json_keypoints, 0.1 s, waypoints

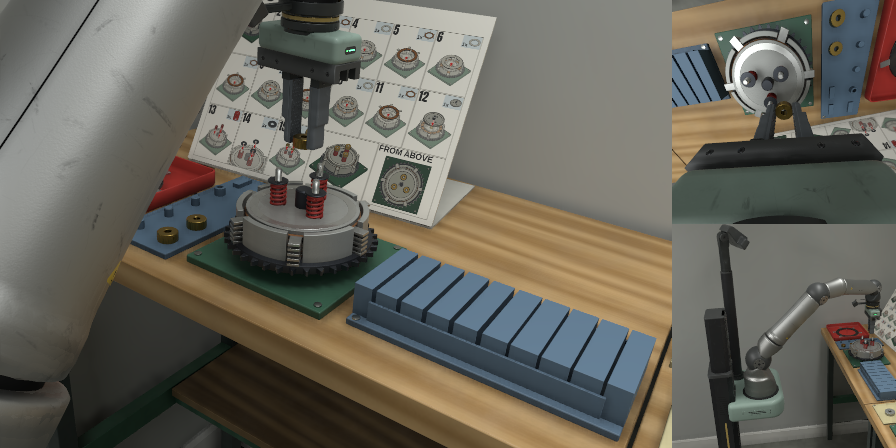R 623 202 136, 0 0 -100, 7 100 0, 24. Camera 23 -223 372, 77 48 -43, 55 -83 7
{"arm": {"points": [622.3, 201.2, 255.6, 621.2, 179.9, 135.5, 624.1, 223.5, 135.7]}}

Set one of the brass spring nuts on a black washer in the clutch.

{"arm": {"points": [625.5, 177.5, 245.4, 629.0, 168.2, 125.4, 620.7, 186.6, 125.4]}}
